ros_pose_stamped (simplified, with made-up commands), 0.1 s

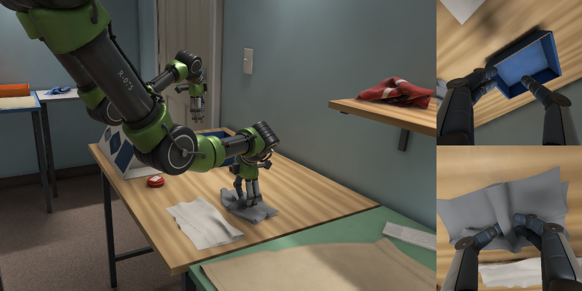R 606 21 16, 0 -1 -100, -2 -100 1, 12, tips 0 -14 142, 12 15 145, -12 16 144. L 658 436 187, 14 0 -99, 65 75 9, 40, tips 0 29 146, 12 -28 147, -12 -28 147. Base. Camera 22 -824 537, 47 82 -32, 87 -49 3
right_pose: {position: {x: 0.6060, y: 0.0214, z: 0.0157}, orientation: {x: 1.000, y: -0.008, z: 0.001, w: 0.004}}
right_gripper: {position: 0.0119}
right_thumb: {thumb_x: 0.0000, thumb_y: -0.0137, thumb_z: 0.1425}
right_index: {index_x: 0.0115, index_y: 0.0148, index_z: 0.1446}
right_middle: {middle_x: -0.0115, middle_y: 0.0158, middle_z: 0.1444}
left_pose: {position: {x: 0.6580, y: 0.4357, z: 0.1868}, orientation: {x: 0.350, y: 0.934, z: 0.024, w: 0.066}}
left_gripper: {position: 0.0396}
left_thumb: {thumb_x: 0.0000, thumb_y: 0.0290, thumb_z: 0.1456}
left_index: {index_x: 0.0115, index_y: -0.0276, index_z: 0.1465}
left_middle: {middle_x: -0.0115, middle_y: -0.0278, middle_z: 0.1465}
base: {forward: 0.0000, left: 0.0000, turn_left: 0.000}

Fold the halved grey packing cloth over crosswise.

right_pose: {position: {x: 0.6052, y: 0.0243, z: 0.0142}, orientation: {x: 1.000, y: -0.008, z: 0.001, w: 0.004}}
right_gripper: {position: 0.0005}
right_thumb: {thumb_x: 0.0000, thumb_y: 0.0030, thumb_z: 0.1348}
right_index: {index_x: 0.0115, index_y: 0.0003, index_z: 0.1396}
right_middle: {middle_x: -0.0115, middle_y: 0.0011, middle_z: 0.1394}
left_pose: {position: {x: 0.6582, y: 0.4358, z: 0.1868}, orientation: {x: 0.350, y: 0.934, z: 0.024, w: 0.066}}
left_gripper: {position: 0.0395}
left_thumb: {thumb_x: 0.0000, thumb_y: 0.0291, thumb_z: 0.1456}
left_index: {index_x: 0.0115, index_y: -0.0269, index_z: 0.1465}
left_middle: {middle_x: -0.0115, middle_y: -0.0279, middle_z: 0.1465}
base: {forward: 0.0002, left: 0.0002, turn_left: 0.000}
